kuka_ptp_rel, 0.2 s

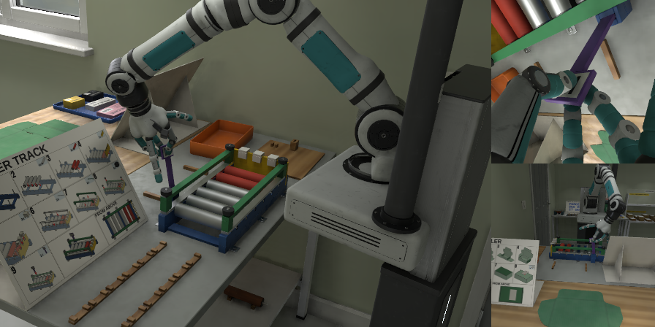R joints -22 41 87 -25 71 18, 599 112 186, -9 -48 -87, 95 23 -22, 1, tips 0 -8 146, 111 -36 131, 5 7 147, -6 7 147, -111 -36 130. Torso joints 692. Base. Camera -289 1046 756, 51 -75 -42, -81 -58 7

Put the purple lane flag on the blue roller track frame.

PTP_REL {A1 0.22, A2 0.30, A3 -0.46, A4 -0.05, A5 0.07, A6 -0.24}
GRIP(25.4)
